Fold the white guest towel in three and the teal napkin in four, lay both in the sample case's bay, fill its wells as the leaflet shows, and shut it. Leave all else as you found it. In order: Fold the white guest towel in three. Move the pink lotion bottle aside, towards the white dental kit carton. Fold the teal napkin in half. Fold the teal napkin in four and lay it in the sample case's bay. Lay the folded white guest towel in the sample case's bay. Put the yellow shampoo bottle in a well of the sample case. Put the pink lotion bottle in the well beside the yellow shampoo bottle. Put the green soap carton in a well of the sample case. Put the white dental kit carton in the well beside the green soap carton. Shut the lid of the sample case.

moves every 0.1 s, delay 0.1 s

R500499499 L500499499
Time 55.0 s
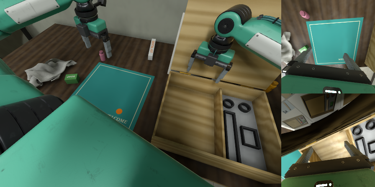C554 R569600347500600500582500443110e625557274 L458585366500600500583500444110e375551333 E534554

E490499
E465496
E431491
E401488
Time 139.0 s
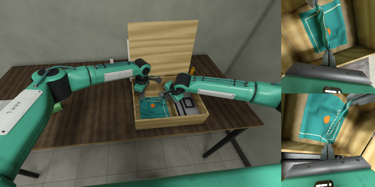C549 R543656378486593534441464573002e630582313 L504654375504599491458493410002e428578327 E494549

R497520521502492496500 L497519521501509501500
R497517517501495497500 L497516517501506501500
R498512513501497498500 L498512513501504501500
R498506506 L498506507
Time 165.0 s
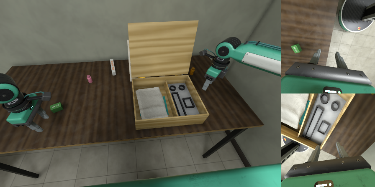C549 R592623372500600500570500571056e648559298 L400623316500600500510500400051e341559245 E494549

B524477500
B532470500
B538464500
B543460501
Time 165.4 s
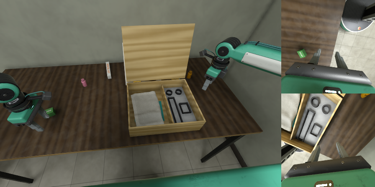C549 R593623372500600500570500571056e646559296 L400624316500600500510500400051e340559244 E494549

B546457501
B548456500
B548456500
B547457501
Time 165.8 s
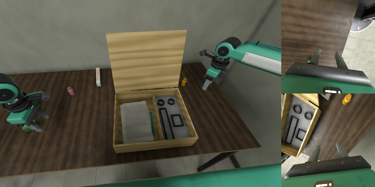C549 R592623372500600500570500571056e648559297 L399623316500600500510500400051e341559245 E494549

B544459501
B539463500
B533469500
B526476500
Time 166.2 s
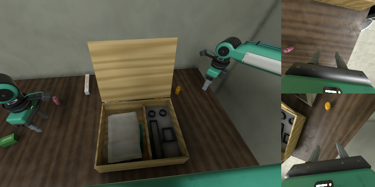C549 R592623371500600500570500571056e646559294 L399623315500600500510500400051e339559242 E494549

B518483500
B510491500
hold
hold
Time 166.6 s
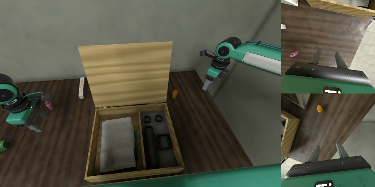C549 R592623371500600500570500571056e647559296 L399623315500600500510500400051e340559244 E494549

hold
hold
hold
hold
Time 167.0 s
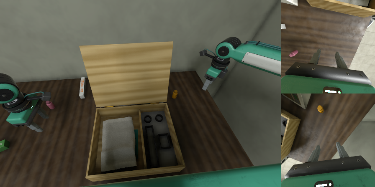C549 R592623372500600500570500571056e648559297 L399623315500600500510500400051e341559245 E494549

hold
hold
hold
hold
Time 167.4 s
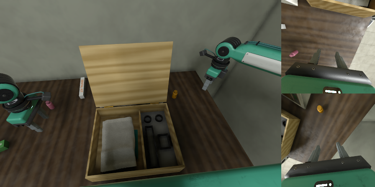C549 R592623372500600500570500571056e648559298 L400623315500600500510500400051e341559245 E494549

R495502504500504500500
R488506509500508500500
R480509515500512500500
R475511519500516500500
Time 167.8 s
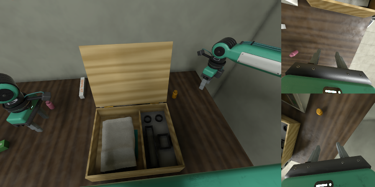C549 R587626376500600500577500563056e644560303 L399623316500600500510500400051e341559245 E494549

R472513521500518500500
R472514521500519500500
R472513521501519500500
R472513522501518500500
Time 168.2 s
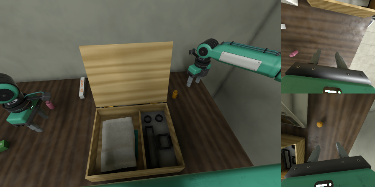C549 R575632385500600500592500540056e634564314 L400623315500600500510500400051e341559245 E494549

R472513522501518500500e469505527
R473515521501518500500
R477520518501515500500
R483526513500511500500
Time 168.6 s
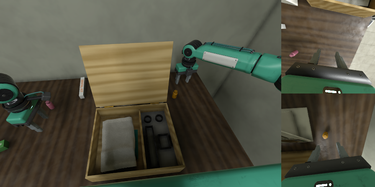C549 R564639395500600500599500515056e622567324 L400623315500600500510500400051e341559245 E494549

R491527506500506500500
R498522501
R501512498
R501503499
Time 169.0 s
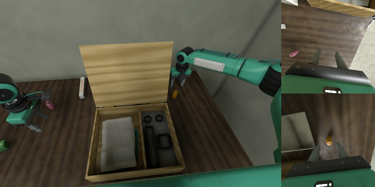C549 R562648397501600500600500510056e618571326 L400623315500600500510500400051e341559245 E494549

hold
R501499499
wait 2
R502499499
hold
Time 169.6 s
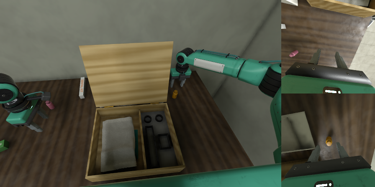C549 R562648397500600500600500510056e618572326 L400623315500600500510500400051e341559245 E494549

R502499499
hold
hold
hold
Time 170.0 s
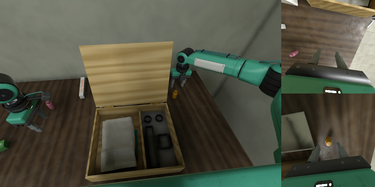C549 R562648397500600500600500510056e618572325 L400623315500600500510500400051e341559245 E494549

R500508498
R501516496
R501522494e497509500
R501524494e497509500
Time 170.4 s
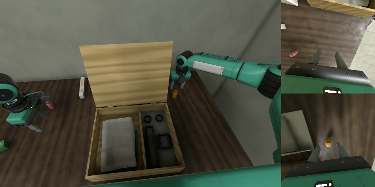C549 R562655396501600500600499510056e618574325 L400623315500600500510500400051e341559245 E494549

R501524495e496511500
R501522497e495512500
R501517498e495509501
R500513499e495508501
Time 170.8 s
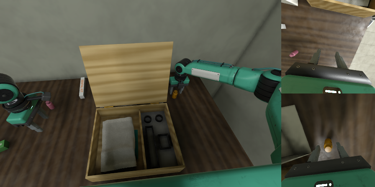C549 R563665394500600500600500510056e617578325 L400623315500600500510500400051e341559245 E494549

R500507499e496504501
hold
hold
R500499499500500501497
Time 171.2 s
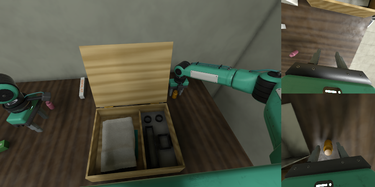C549 R563667394501600500600499510056e616579325 L400624315500600500510500400051e341559245 E494549

hold
R501499499500501500497
hold
R500499499500500500497
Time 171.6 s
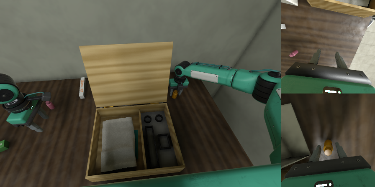C549 R563667394500600500600500509051e616580325 L400624315500600500510500400051e341559245 E494549

hold
R501499499500500500497
hold
R501499500501500500497
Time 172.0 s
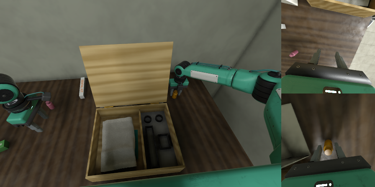C549 R563667394500600500600500509045e616580325 L400624315500600500510500400051e341559245 E494549

hold
R500499499500500500497
hold
R500499499500500500497
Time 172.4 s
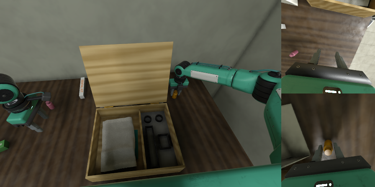C549 R563667394500600500600500509039e616580325 L400624315500600500510500400051e341559245 E494549

hold
R501499499500500500497
hold
R501499499500500500497
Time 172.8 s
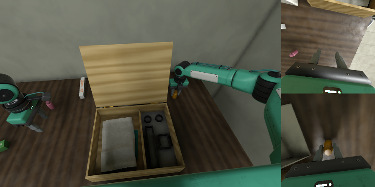C549 R563667394500600500600500509033e616579325 L400624315500600500510500400051e341559245 E494549

hold
R500499499500500500497
hold
R500497499
R501488499
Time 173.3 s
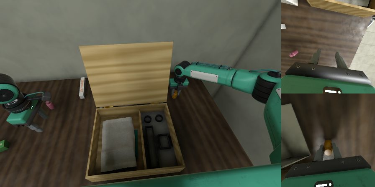C549 R563667394500600500600500509029e616580325 L400624315500600500510500400051e341559245 E494549

R501476497
R501465488
R502460477
R503464463e527480484
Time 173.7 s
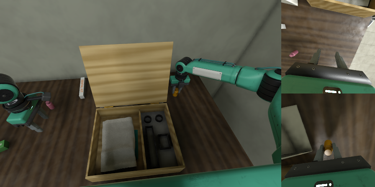C549 R563658392500600500600500509029e620576324 L400624315500600500510500400051e341559245 E494549

R504470453e529483480
R504474449e529487477
R504475448e525488478
R503476448
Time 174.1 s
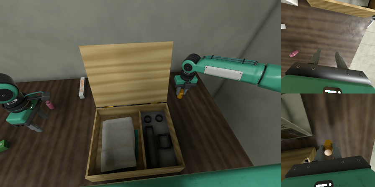C549 R564643372500600501600500509029e635567313 L400623315500600500510500400051e341559245 E494549

R501476448
R494476449
R485478452
R470484462e492494510
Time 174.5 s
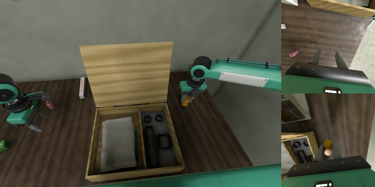C549 R562633351500600501600500509029e642564305 L399623315500600500510500400051e341559245 E494549

R456490473
R447497487
R445502498
R445505504
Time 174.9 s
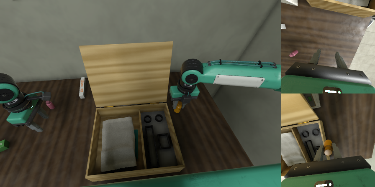C549 R546629342500600500600500509029e633563315 L399623316500600500510500400051e341559246 E494549

R446507505e450506535
R450512505e453507529
R456518505e456511523
R471530503
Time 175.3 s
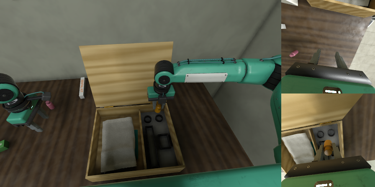C549 R523633344501600500600499509029e613566329 L400624315500600500510500400051e341559245 E494549

R487538502501499501500
R498535500
R501526499
R502514499
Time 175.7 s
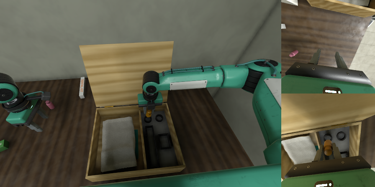C549 R514647345500600500600500510029e604574333 L400623315500600500510500400051e341559245 E494549

R501504499
hold
hold
R501505500
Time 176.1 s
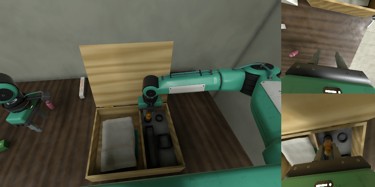C549 R514651345500600500600500510029e604576333 L400623315500600500510500400051e341559245 E494549

R500512501
R500514500
R500511500
R500509499e498503500
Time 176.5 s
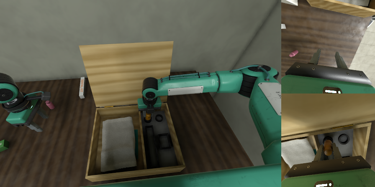C549 R514656346500600500600500510029e603579332 L400623315500600500510500400051e341559245 E494549

R501508499e498502500
R501505499e499502500
Re499502500
hold
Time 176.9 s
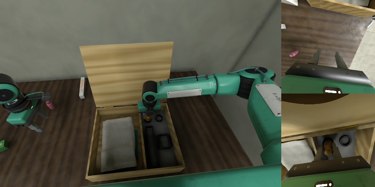C549 R514659346500600500600500510029e603580332 L400623315500600500510500400051e341559245 E494549

hold
R501499499500500500509
hold
hold
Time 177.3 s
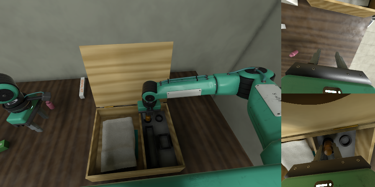C549 R514659346500600500600500510038e603580332 L400624315500600500510500400051e341559245 E494549

hold
R501497499 L500499500
R501489499 L497501505500496500500
R501478499 L493502511500492500500
R501467500 L488504519500487500500
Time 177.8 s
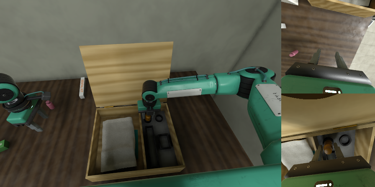C549 R514657346500600500600500510038e603580332 L399624316500600500512500401051e341559245 E494549

R503459499e505478502 L484506525500483500500
R515461501e516476497 L482507528500481501500
R528467502 L481506528500481501500
R541479503 L482506528501481500500
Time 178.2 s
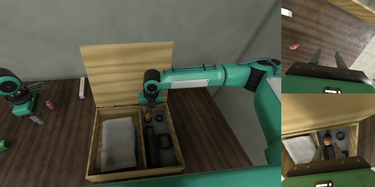C549 R516642346500600500600500510038e607571332 L392627327500600500535500406051e342560251 E494549

R550490504 L482506528501481500500
R553495504 L482506528500481501500
R553495504e540492471 L481506528500481501500
R552495505e537491470 L481507528501481501500
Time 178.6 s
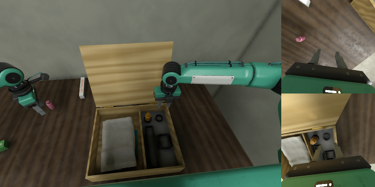C549 R536636348500600500600500510038e624567322 L383630339500600500560500420051e344561258 E494549

R552495505e535494468 L481507528501481500503
R552496504e531495468 L481506528501482500500
R553495504 L481505528501482501500
R553495505 L481506528500481501500
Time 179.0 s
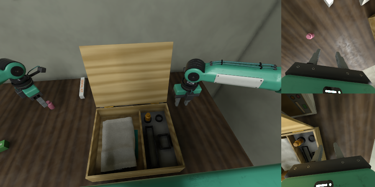C549 R558634350500600500599500510038e640564308 L375633352501600500580499440054e346563266 E494549

R552495505 L480507528500481501500e512503527
R551495505 L480506529501481500500e512501525
R548495505 L481507528501482500500
R538496503 L484514523501484501500
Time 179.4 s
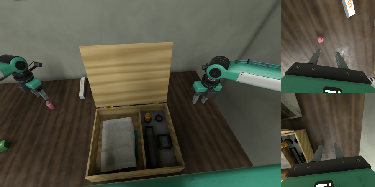C549 R581632352500600500599500510038e651562292 L366637364501600500594499465054e351564276 E494549

R526497502 L488521518501487501500
R513498500 L492525510
R504499499 L497522503500498500500
L500513499
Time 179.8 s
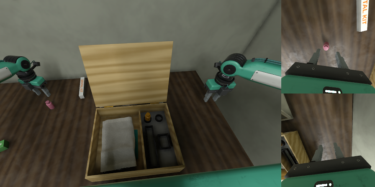C549 R593631353500600500600500510038e654562285 L361645373500600500599500483054e355568283 E494549

R500499499
hold
L500498499
hold
